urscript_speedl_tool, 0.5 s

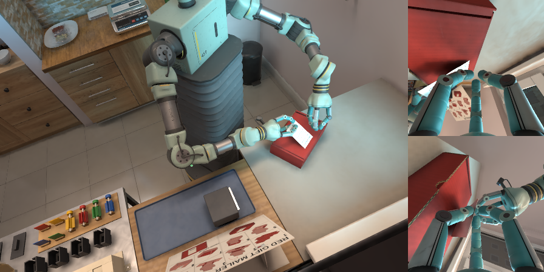R 254 885 623, 90 26 35, 36 -90 -25, 12, tips 0 -14 147, 12 7 146, -12 7 147. L 355 889 606, -6 81 -59, 100 5 -4, 10, tips 0 13 147, 12 -7 147, -11 -6 147. Base. Camera 1802, -13 82 56, 99 16 0

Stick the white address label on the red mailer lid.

speedl(in_tool([-0.001, -0.005, 0.002, 0.00, 0.00, 0.00]), a=5) # right
rq_move(170) # right
set_thumb([0.000, -0.047, -0.002]) # right
set_index([0.027, 0.016, 0.000]) # right
set_middle([-0.028, 0.016, 0.000]) # right
speedl(in_tool([-0.009, -0.014, 0.022, 0.00, 0.00, 0.00]), a=5) # left
rq_move(237) # left
set_thumb([0.000, 0.000, 0.000]) # left
set_index([0.000, 0.000, 0.000]) # left
set_middle([0.000, 0.000, 0.000]) # left
set_base([0.000, 0.000, 0.000])
